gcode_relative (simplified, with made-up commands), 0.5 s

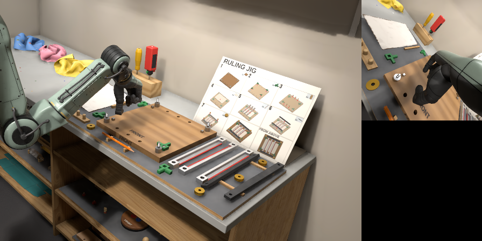R 544 -29 849, 6 -2 -100, 90 43 5, 30, tips 22 22 130, 22 90 131, 8 53 89, -13 48 79. Base. Camera -309 -937 1406, 72 55 -42, 64 -76 12

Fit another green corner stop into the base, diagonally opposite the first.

G91 G1 X3.9 Y110.0 Z-27.0 A0.7 B1.4 C15.3 S30.0
